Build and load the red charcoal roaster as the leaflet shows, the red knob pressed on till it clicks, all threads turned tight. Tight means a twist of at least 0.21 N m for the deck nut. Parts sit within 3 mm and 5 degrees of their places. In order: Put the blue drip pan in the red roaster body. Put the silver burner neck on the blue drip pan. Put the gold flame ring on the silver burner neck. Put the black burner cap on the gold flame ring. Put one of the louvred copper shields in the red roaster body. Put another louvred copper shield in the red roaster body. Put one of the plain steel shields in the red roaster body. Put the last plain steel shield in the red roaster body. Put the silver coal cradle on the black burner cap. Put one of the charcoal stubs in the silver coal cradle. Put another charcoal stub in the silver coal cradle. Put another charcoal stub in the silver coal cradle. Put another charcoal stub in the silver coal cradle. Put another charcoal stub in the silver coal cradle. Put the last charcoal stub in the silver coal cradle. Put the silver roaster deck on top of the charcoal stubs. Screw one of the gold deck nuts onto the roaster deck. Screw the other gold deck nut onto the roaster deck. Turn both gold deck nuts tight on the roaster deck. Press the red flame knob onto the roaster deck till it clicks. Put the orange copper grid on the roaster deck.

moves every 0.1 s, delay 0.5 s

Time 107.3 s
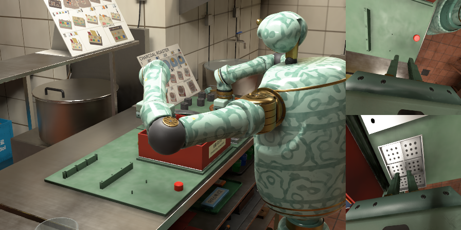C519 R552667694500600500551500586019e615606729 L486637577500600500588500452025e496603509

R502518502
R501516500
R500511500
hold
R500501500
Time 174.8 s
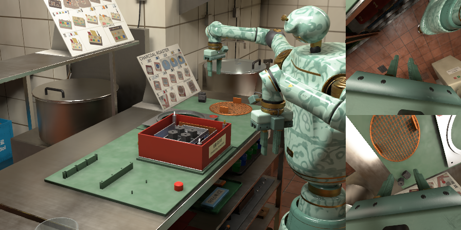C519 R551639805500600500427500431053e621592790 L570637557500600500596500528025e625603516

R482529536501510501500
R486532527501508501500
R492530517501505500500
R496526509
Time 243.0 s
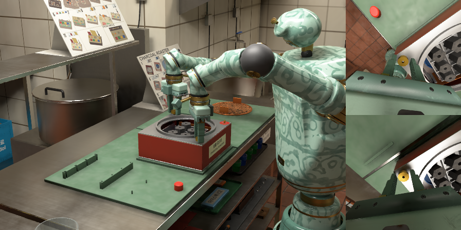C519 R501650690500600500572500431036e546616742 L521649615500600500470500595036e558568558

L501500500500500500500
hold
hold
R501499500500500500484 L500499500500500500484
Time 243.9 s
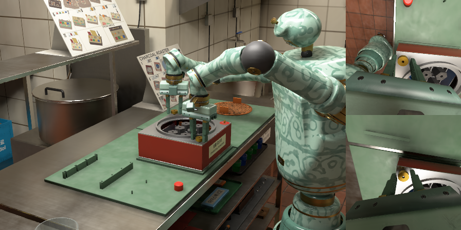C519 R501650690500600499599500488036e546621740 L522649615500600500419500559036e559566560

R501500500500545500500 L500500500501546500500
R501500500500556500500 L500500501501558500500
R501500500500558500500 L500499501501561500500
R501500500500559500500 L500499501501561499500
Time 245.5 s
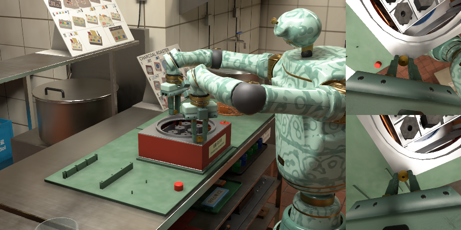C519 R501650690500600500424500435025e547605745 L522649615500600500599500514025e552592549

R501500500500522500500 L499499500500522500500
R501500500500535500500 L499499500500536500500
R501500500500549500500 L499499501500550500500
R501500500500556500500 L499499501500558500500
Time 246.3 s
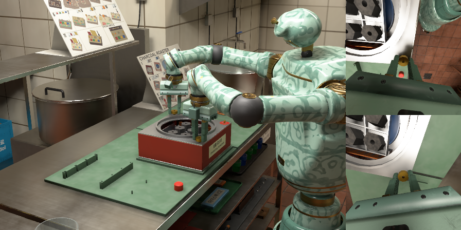C519 R501650690500600500401500514025e547600745 L522649615500600500574500432025e551601549

R501500500500559500500 L499499502500561500500e500514506
R501500500500559500500 L499499502501561500500e500507503
R501500500499558500500 L499499502501560500500e500503502
R501500500499558500500 L499499502500560500500e500502501
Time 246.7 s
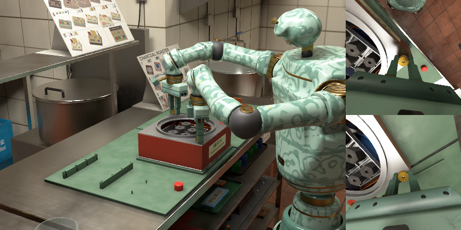C519 R501650690499600500443500582025e548595745 L522649614500600500497500400025e551610550

R501500500500558500500 L499499502501556500500
R501500500500558500500 L499499502501537500500
R501500500499555500500
R501500500500535500500 L499498502500503500500
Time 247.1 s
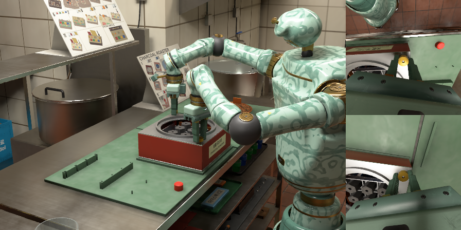C519 R501650690500600500524500597025e548590744 L522649614500600500422500437025e551615552

R501500500500514500500 L499498502500500500500
hold
hold
R500500501500500500500 L500500501500500500500
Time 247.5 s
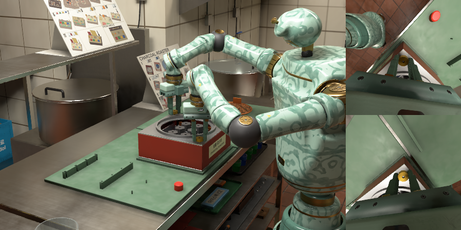C519 R501650689500600500588500548025e549585743 L522649614500600500400500497025e551618553

hold
hold
hold
R500500500500500500500 L500500500500500500500
hold
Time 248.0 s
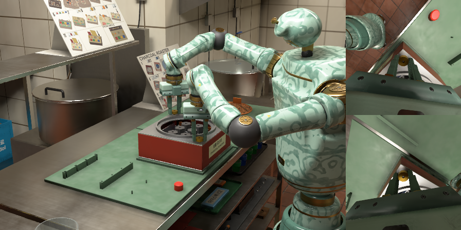C519 R501650689500600500596500528025e549583742 L522649614500600499400500498025e551618553

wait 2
R500500501500500500511 L500500501500499500511
R500500501500498500500 L500499501500498500500
R501500500500493500500 L500499502500493500500
R501499500500475500500 L500499502500475500500
R501499500500456500500 L501499501500456500500
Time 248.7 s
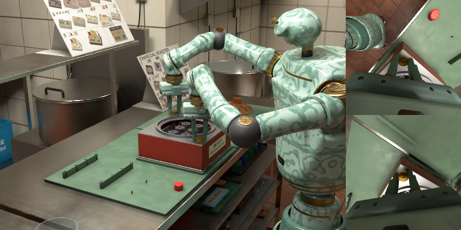C519 R501650689500600500596500527025e549583742 L522649614500600500400500499025e551618553

R501499500500445500500 L501499500500444501500
R501499499500442500500 L501499500500441501500e501481492
R501499500500441500500 L501499500500441500500
R500500500500441500500 L501499500501442500500
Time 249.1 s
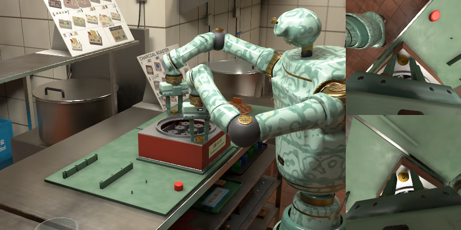C519 R501650690500600500594500535036e549584743 L522649615500600500400500491036e551617553

R500500500500441500500 L500500499500442500500
R500500500500441500500 L500500499500441500500
R501499500500441500500 L500499500500441500500
R501499500500441500500 L501499500500441501500
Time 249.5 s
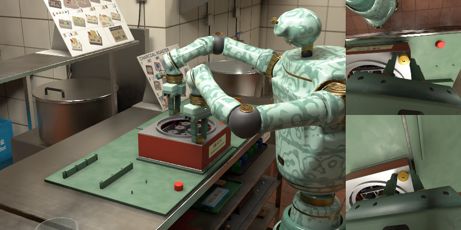C519 R501650689500600500542500591036e549588744 L522649615500600500436500423036e550610551

R501499500500442500500 L501499500500442500500
R500500500500442500500 L501499500500441500500
R500500500500441501500 L500499500500441500500
R501500500500441501500 L501499500499441500500
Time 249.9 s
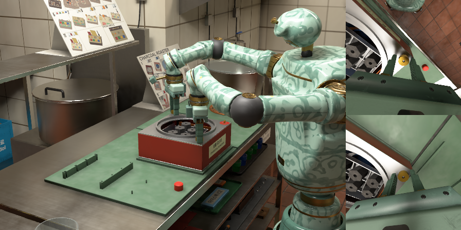C519 R501650690500600499460500592036e548594745 L521649615500600500515500401036e551601549

R501499500501441500500 L501500500500441500500
R501499499501441500500 L501499500500442500500
R500500499500441500500 L500499499500442500500
R500500500500441500500 L500499499500441500500
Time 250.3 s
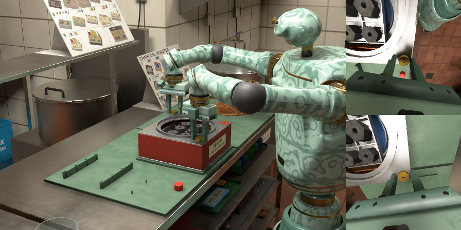C519 R501650690500600499405500531036e548599745 L522649615500600500584500446036e552591549

R501500501500441500500 L501500500500441500500
R501499500500441500500 L501499500500441500500
R501499499500441500500 L501499500499441500500
R500500499500442501500 L501499500499441501500
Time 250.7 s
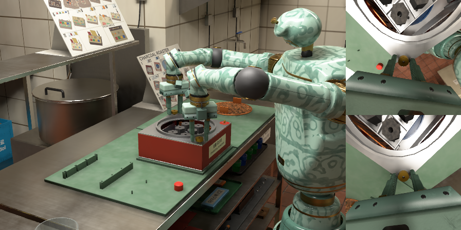C519 R501650689500600500414500449036e547604745 L522649615500600500596500527036e554582551

R501500500500442501500 L500499500500442501500e504488508
R501499500500441500500 L500499500500442500500e502496501
R500499500501441500500 L501500499500441500500e500500500
R500500500501445500500 L501500499500445500500e500501498
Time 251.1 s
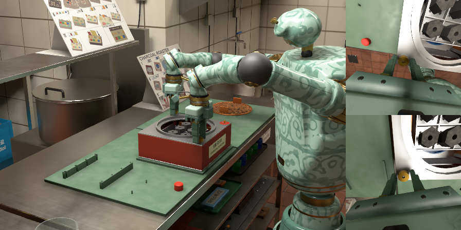C519 R501650690500600500481500402036e547609744 L522649615500600500544500590036e556573555

R501500500500465500500 L501499500500464501500
R501499500500486500500 Le499502499
L501500500500498500500
L500500500
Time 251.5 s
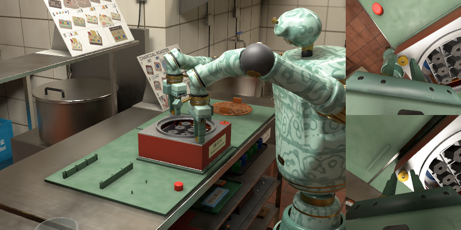C519 R501650690500600499561500420036e546614743 L522649615500600500462500593036e558568558

hold
R500500500500501500484 L501499500500500500484
hold
R501500500500500500500
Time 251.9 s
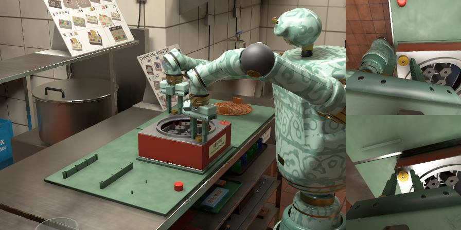C519 R501650690500600500588500453036e546618742 L522649615500600500427500568036e558567558

hold
R501499500500504500500 L500500500500504500494
R501499500500524500494 L500500501500525500500
R501499500500545500500 L500500501500548500500
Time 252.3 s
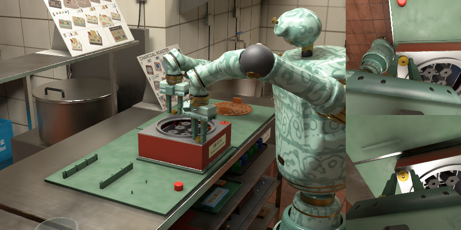C519 R501650690500600500588500452025e546618742 L522649615500600500427500568025e558568558

R501499500500557500500 L500500501500560500500
R501499500500559500500 L501500501501563500500
R501499500500560500500 L501500501501563499500
R501499500500559500500 L501500501500563499500
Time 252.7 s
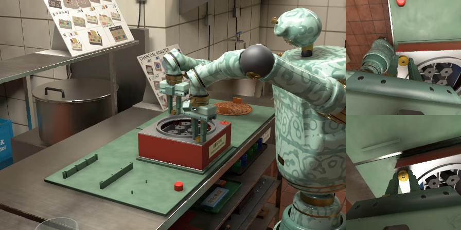C519 R501650690500600500585500448025e546618742 L522649615500600500431500572025e558568558

R501499500500559500500 L501500501500563499500
R501499500500559501500 L501499500501563500500
R501499500500560501500 L500499500501562500500
R501499500500560500500 L500499500501562499500
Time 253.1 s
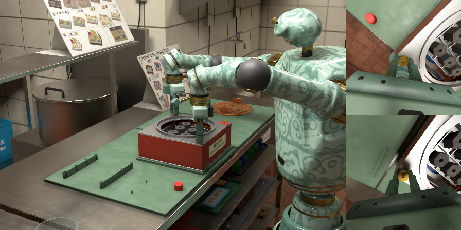C519 R501650690500600500522500402025e546612743 L522649615500600500508500600025e555577553

R501499500499559500500 L500499500500562499500
R501499500499559500500 L500499500500563500500
R501499500500559500500 L500499500501563500500
R501499500500559500500 L500499500501562500500
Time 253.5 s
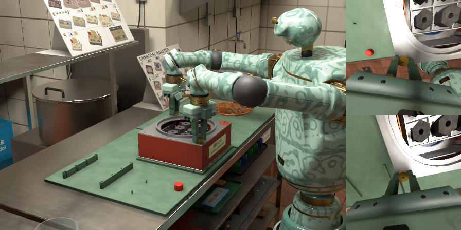C519 R501650690500600500441500419025e547606744 L522649615500600500583500556025e553587550

R501499500500559500500 L499499500500562500500
R501499500500560500500 L499499501500562500500
R501499500500560500500 L499499501500562500500e499526505
R501499500500559500500 L499499501501562500500
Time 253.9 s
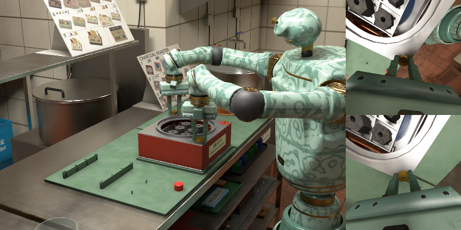C519 R501650690500600500400500491025e547601745 L522649615500600500595500470025e551596549

R501499500500559500500 L499499501501563500500
R501499500500559500500 L499499501501563500500
R501499500500559500500 L499499502501563500500e500510503
R501499500500559501500 L499499502501562500500e500503501
